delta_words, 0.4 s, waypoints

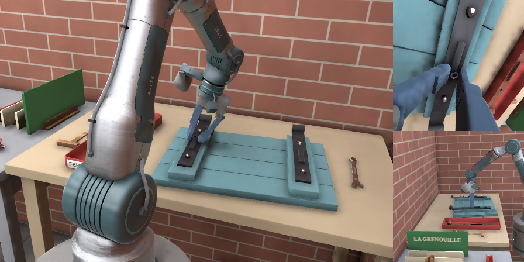R 8 454 988, -31 95 6, -93 -31 18, 18. Base. Camera 518, 2 41 91, 100 -4 0

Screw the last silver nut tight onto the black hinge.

R right 3 down 2 near 1 tipaway 0 close 3 B500500500
